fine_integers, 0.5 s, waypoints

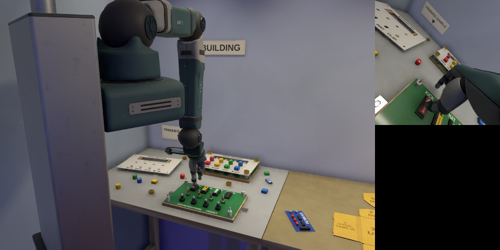R 436 257 41, 0 0 -100, 85 53 0, 24, tips 15 19 124, 15 73 125, 7 43 70. Base. Camera -223 -601 550, 56 79 -26, 81 -58 -1
43560,25704,4142,-15162,-27497,-33,2379,1544,1912,12449,1488,7324,12530,669,4258,6987,0,0,0

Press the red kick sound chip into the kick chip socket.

43539,25666,3281,-15120,-27504,-32,2318,1477,2000,12449,1492,7297,12528,669,4363,7291,-1,0,-1
